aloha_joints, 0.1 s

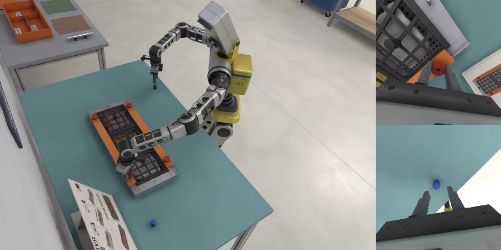R joints 82 34 -90 102 82 -87 68, 433 -116 78, 0 0 -100, -1 -100 0, 44. L joints 93 68 -113 45 -75 77 -42, 427 629 74, 0 0 -100, 29 96 0, 33. Torso joints 449. Base. Camera 178 1372 1267, 0 -69 -73, -99 -10 9
[1.627, 1.185, -1.968, 0.779, -1.305, 1.343, -0.733, 0.30, 1.428, 0.600, -1.573, 1.772, 1.440, -1.516, 1.186, 0.40, 0.449, 0.000, 0.000, 0.000]

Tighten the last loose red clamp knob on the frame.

[1.610, 1.199, -1.931, 0.795, -1.328, 1.349, -1.214, 0.18, 1.429, 0.600, -1.572, 1.772, 1.440, -1.517, 1.186, 0.40, 0.448, 0.000, 0.000, 0.000]
